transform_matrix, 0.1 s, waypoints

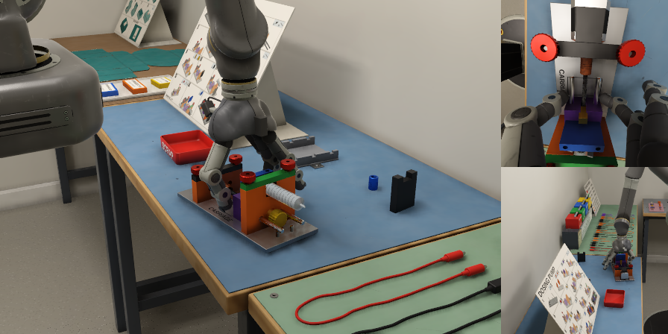R 440 102 44, 0 -3 -100, 99 14 0, 55, tips 0 -41 176, 30 105 172, 0 38 178, -30 105 172. Camera -17 -755 494, 45 81 -38, 87 -49 -2
matrix: -0.143 0.990 0.002 0.440 0.989 0.143 -0.033 0.102 -0.033 -0.002 -0.999 0.044; gripper: 0.055; thumb: 0.000 -0.041 0.176; index: 0.030 0.105 0.172; middle: 0.000 0.038 0.178; ring: -0.030 0.105 0.172

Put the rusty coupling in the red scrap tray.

matrix: -0.144 0.990 0.003 0.439 0.989 0.144 -0.033 0.111 -0.033 -0.002 -0.999 0.057; gripper: 0.032; thumb: 0.000 -0.028 0.176; index: 0.030 0.125 0.156; middle: 0.000 0.026 0.178; ring: -0.030 0.125 0.156
